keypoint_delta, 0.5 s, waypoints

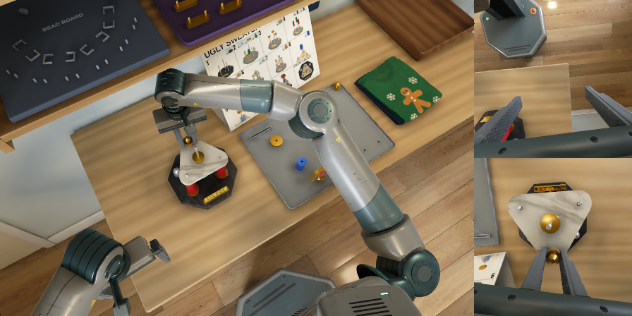R -155 897 477, 0 100 0, -94 1 -33, 27. L -232 813 87, 0 100 0, -84 0 -55, 128. Base. Camera 1054, -1 91 42, 100 1 0

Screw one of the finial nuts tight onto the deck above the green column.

R499500499468500466532500529 L500500500 B500500500
